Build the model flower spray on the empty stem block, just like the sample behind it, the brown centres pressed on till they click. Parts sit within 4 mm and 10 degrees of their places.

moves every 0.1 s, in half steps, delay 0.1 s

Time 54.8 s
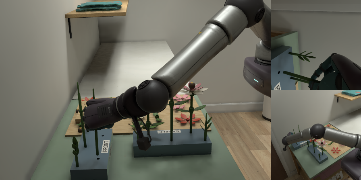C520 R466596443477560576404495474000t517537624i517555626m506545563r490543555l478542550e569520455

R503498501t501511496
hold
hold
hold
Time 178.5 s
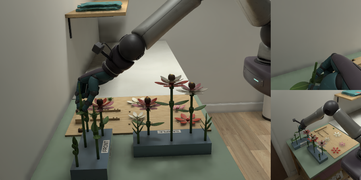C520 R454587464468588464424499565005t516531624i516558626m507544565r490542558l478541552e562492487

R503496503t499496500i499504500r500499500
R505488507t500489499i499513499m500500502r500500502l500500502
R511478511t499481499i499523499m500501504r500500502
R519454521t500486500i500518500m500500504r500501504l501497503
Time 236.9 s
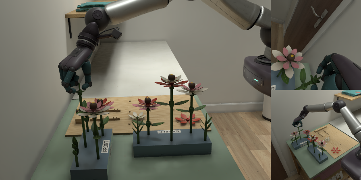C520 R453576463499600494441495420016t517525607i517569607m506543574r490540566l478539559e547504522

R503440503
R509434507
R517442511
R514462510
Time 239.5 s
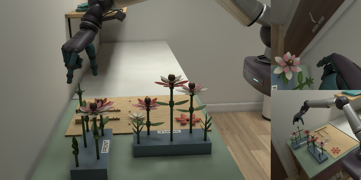C520 R459563466499600494442495419056t515497624i515594625m506543574r490540566l478539559e555492526

R626486566501488497500t500513500i500488500
R636496570501486497500t500504500i500498500
R637514574501484497500t500515499i501487499m500500498r500501498l501500499
R635530575500484496500t500502500i500498500m500501500r500501500l500500501
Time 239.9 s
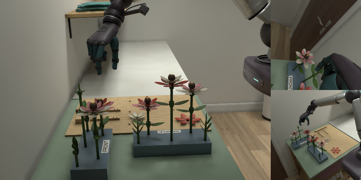C520 R480561477500600495448496415040t515509624i515584626m506543574r490540566l478539559e571480538

R629548575500482496500t501515499i502484498m500500499r500500499l500500499
R623562575500482496500t500498500i500503500m500500501r500500501l500500501
R614578574501482497500
R607590573500482496500m500500501
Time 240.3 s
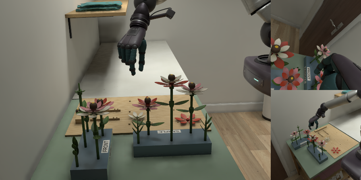C520 R502570490502600496456497410027t515518624i516575625m506544573r490540565l479539559e582476549

R602598570500482496500
R597602570500482496500
R597602568501482497500
R595604569503482497500
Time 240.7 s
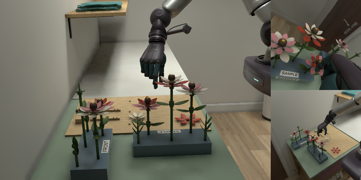C520 R519587502504600496466498406033t515514624i515580625m506544574r490540566l479539560e585481561

R596604566503482497500
R594604567503482497500
R591598564501484497500
R583592560501486497500
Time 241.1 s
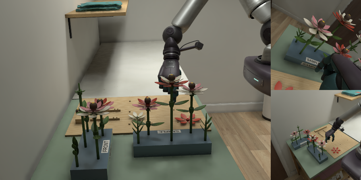C520 R536605514506600498476500403033t515514624i515580625m506544574r490540566l479539560e587489573

R563578542501488497500
R540562527
R519538512
hold
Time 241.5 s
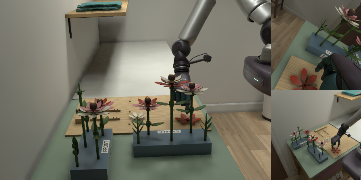C520 R546618521507600499483500402033t515514624i515580625m506544574r490540566l479539560e586497580

hold
hold
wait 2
R501498497
R500498496
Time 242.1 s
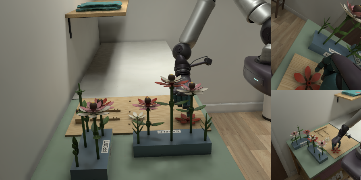C520 R546620522507600499483500402033t515514624i515580625m506544574r490540566l479539560e586497580

hold
hold
hold
R500516500
R500532500
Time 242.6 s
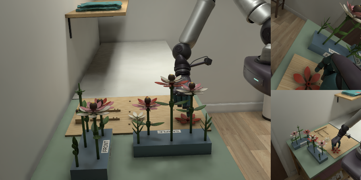C520 R546620521507600499483500402033t515514624i515580625m506544574r490540566l479539560e585498580

R500542500
R502538499
R502524499
hold
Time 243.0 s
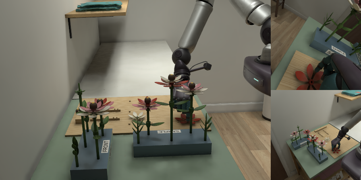C520 R545626521507600499483500402033t515514624i515580625m506544574r490540566l479539560e582503582

R502502499
R502500499
hold
Rt500507500i500494500
Rt500513500i500488500
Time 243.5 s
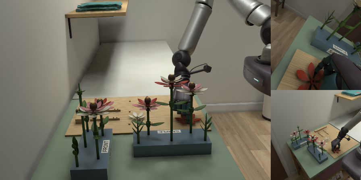C520 R546627521507600499483500402033t515514624i515580625m506544574r490540566l479539560e582504582

Ri500488500
Rt500511500i500488500
Rt500510500i500489500
Rt500502499i500496499
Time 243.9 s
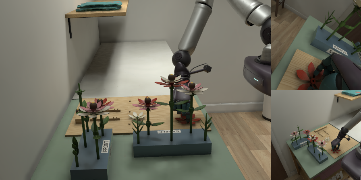C520 R546627521507600499483500402016t515525625i515568626m506544574r490540566l479539560e582503582

R502498499t500506498i500493498m500500497r500500498l500500498
R502484499t500508498i501491498r500500497
R500464500m500500497l501500497
R494432496500504500500m500500497r500500497
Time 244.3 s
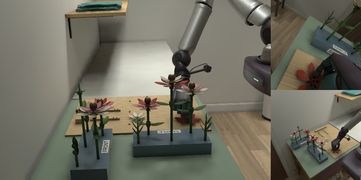C520 R545626521507600499483500402015t515525624i515567626m506544572r490540564l478539558e583502581

R483408489500508500500
R469384480500514500500t501508499m500500498r500501498l500501498
R458368473500518500500
R451360472500522500500
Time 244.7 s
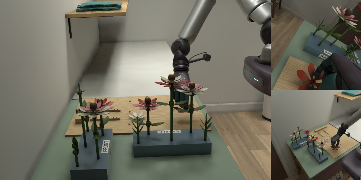C520 R542609519507600499477500403015t514525625i515567626m506544569r490541561l479540555e590488574

R447358469500524500500
R445360468500524500500
R440362465498526501500
R429368459498530501500
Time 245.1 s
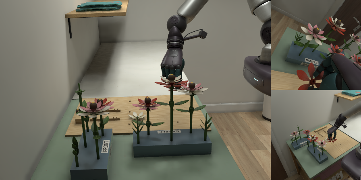C520 R532585514507600498464501407015t515525625i515567626m507544569r490541561l479540555e599474561

R416378453498536501500
R402396445500542500500
R392414441500548500500
R381434434500552500500
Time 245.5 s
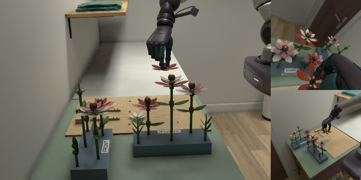C520 R517565505507600497444501417015t515525625i515567626m507544569r490541561l479540555e599468548

R375452430498554501500
R370472428499556503500
R367486427501558502500
R366494425501558502500
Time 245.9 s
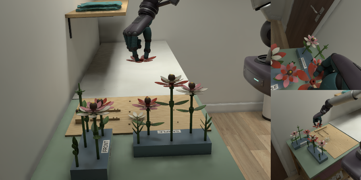C520 R495557493506600494421501439015t515525625i515567626m507544569r490541561l479540555e587469536

R366498425501558502500
R366500425501558502500
R367500427501558502500
R373500431501556504500
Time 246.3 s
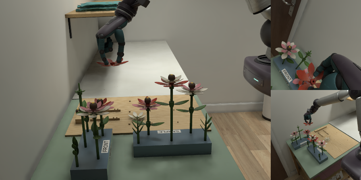C520 R472557480504600493405502469015t515525625i515567626m507544569r490541561l479540555e573475517

R384504437501552504500
R414514454503538503500
R446526471503524501500
R477524490
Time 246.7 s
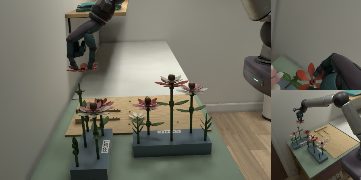C520 R453558469501600493400501496015t515525625i515567626m507544569r490541561l479540555e562486501

R494514500
R500504504501502502500
hold
hold
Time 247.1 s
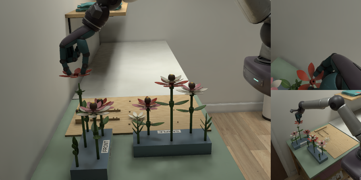C520 R451560468500600493400500500015t515525625i515567626m507544569r490541561l479540555e561488500

R503500501
R504500499
R506500493
R507500491
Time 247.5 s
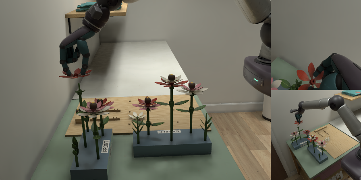C520 R451561468500600493400500500015t515525625i515567626m507544569r490541561l479540555e561488500

R508500488
R507500491
R507502491
R507502491501500502500
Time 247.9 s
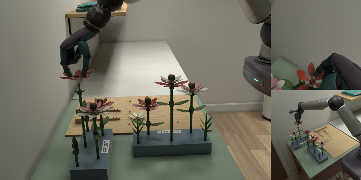C520 R452561465500600493400500500015t515525625i515567626m507544569r490541561l479540555e562488498

R509502490
R508502488
R507502491
R505504492498502501500
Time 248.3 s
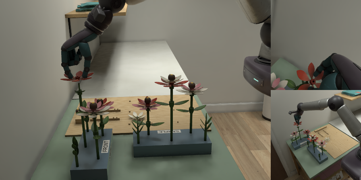C520 R453562463499600494400499500015t515525625i515567626m507544569r490541561l479540555e562487497

R505506496
R506510498
R504512500
R503512501
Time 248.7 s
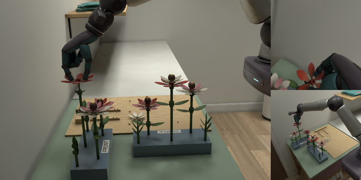C520 R453564462499600493400499501015t515525625i515567626m507544569r490541561l479540555e563488496

R503512501
R503512501
R503512501
R501510504
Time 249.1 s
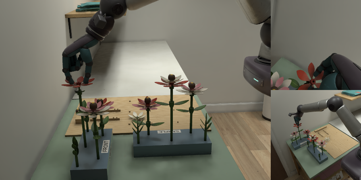C520 R453566462499600493400499501015t515525625i515567626m507544569r490541561l479540555e562488496

R501510504
R501510504
R501512504
R503512501
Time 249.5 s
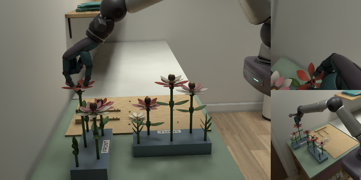C520 R453568462499600493400499501015t515525625i515567626m507544569r490541561l479540555e562489496

R503512501
R503508501
hold
hold
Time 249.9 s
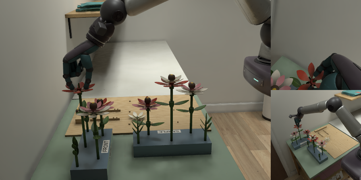C520 R453570462499600493400499501015t515525625i515567626m507544569r490541561l479540555e561489495

hold
hold
hold
R504498505
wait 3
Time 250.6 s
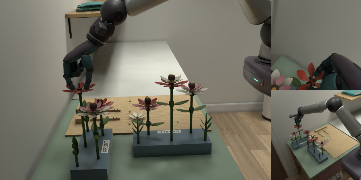C520 R454570463499600493400499501015t515525625i515567626m507544568r490541561l479540555e561489495

Rm500500499
Rt501504499i501497499m500500501r499500501l500500501
Rt500494500i500507500m500500502r499500502l500500502
Rt500485499i500516499m500499504r499501503
Rt500483499i500518499m500499504r500500503l500500502
Rt500484499i500516499l500500502
Rt500494500i500507500m500501502
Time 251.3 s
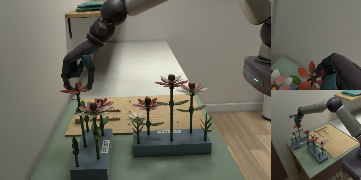C520 R454570463499600493400499501036t515512624i515582625m507543573r490541564l478540557e561489495

Rt500499500i500501500r500499501
Ri500498500r500499501l500499501
R501490504
R504476505r500500501l501499501
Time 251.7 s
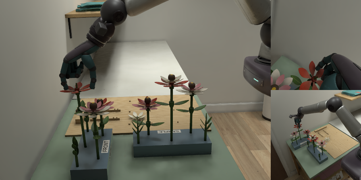C520 R454570463499600493400499501041t515509624i515585625m507544574r490540565l478539559e561489495

R502452510500502500500
R501428519500504500500
R495412549498514501500
R493412584496526501500
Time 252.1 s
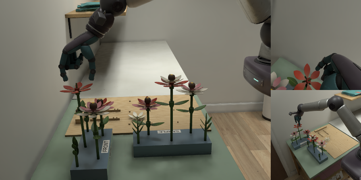C520 R453560466499600493400499504041t515509624i515585625m507544574r490540566l479539560e564486497

R510452612494534502500
R536508621494536502500
R559562616496532501500
R571588608496528501500
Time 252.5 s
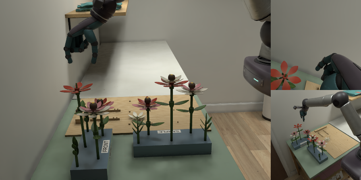C520 R457558485496599490403499524041t515509624i515585625m507544574r490540566l479539560e570479501

R576602597496526501500
R576608593496524501500
R577610589497524499500
R577610590497522499500
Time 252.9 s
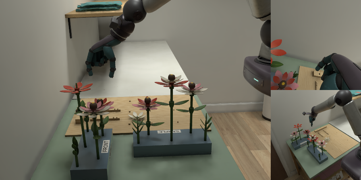C520 R469576501494599489408499538041t515509624i515585625m507544574r490540566l479539560e573477501

R577610589498522501500
R577610589496522501500
R577610589496522501500
R577610589496522501500
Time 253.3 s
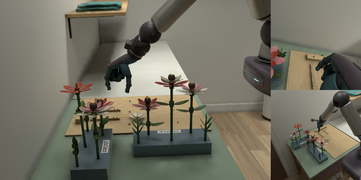C520 R482596516492599487413499550041t515509624i515585625m507544574r490540566l479539560e570480497

R573606586498522501500
R569600581498522501500
R554584563498516501500
R537568541498512501500
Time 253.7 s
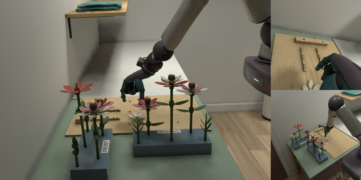C520 R494613530490599487420500560041t515509624i515585625m507544574r490540566l479539560e562489496

R519544521
hold
hold
hold
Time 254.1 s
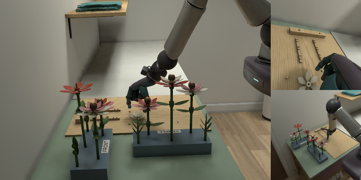C520 R496619532489599487422500562041t515509624i515585625m507544574r490540566l479539560e558493495

hold
hold
hold
R500498500
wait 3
R503508501t501505500i500494500
R503516501
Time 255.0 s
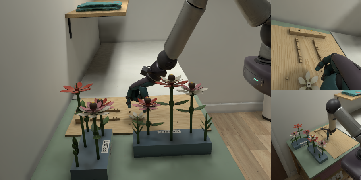C520 R496619532489599487422500562041t515509624i515585625m507544574r490540566l479539560e558493495

R503522501t500505500i500494500
R503522501t500504500i500496500
R503520501
R503518501500500500500i500497500
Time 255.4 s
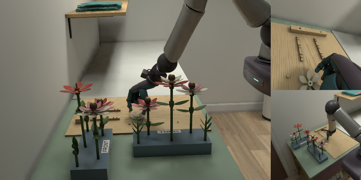C520 R496623532490599487422500562031t515515624i515578625m507544574r490540566l479539560e556496494

R503518501t501508499i501491499m500500498r500500498l500500498
R501518502t500502500i500497500m499500500r500499500l500500499
R500512500t500500501i500502500m500500501r500500501l500500501
Rr500500501l500500501
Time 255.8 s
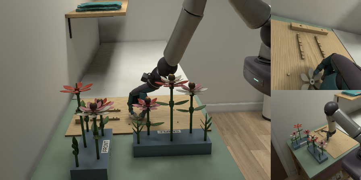C520 R496626532490599487422500562024t515519624i516572625m506544573r490540565l479539559e554499494

Rt500498500
hold
hold
Rt500507500i500495500
Rt500513500i500489500
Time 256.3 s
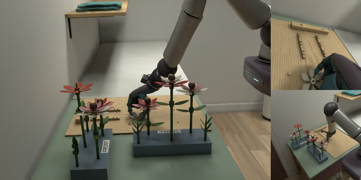C520 R496627532490599487422500562029t515517624i515576625m507544575r490540566l478539560e554499494

Ri500489500
Rt500511500i500489500
Rt500500499i500499500m500500499
Rt500502499i500497499m500500497r500500497l501500498
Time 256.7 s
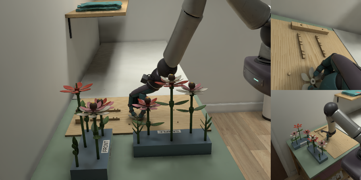C520 R496627532490599487422500562013t515528625i515567626m507544575r490540566l478539560e554499494

R503498501
R503484501m500500497r500500497l501500497
R500466500m500500497r500501497
R491438488
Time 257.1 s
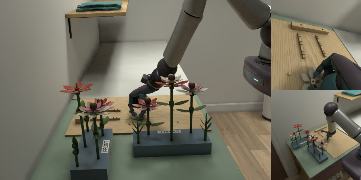C520 R496625532490599487422500562014t515527624i515567625m507544571r490540563l479539557e555497494

R481418473500498500500m500500498l500501499
R466400451500496500500
R455390434500494500500
R447386422500494500500
